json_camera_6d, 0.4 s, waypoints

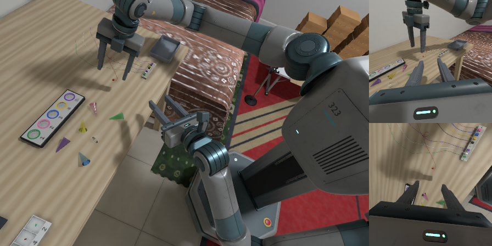R -251 -183 710, -44 50 74, 89 36 28, 75. L -79 -66 654, -56 -59 58, 82 -36 44, 46. Camera 651, 21 -51 -84
{"right": {"position": [-0.251, -0.183, 0.710], "rotation": [0.124, -0.787, 0.605, 0.890, 0.358, 0.284], "gripper": 0.075}, "left": {"position": [-0.079, -0.066, 0.654], "rotation": [0.051, -0.722, -0.690, 0.824, -0.360, 0.437], "gripper": 0.046}}

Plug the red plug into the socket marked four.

{"right": {"position": [-0.262, -0.190, 0.737], "rotation": [0.099, -0.966, 0.240, 0.929, 0.176, 0.325], "gripper": 0.062}, "left": {"position": [-0.087, -0.122, 0.728], "rotation": [0.034, -0.749, -0.662, 0.851, -0.325, 0.412], "gripper": 0.040}}
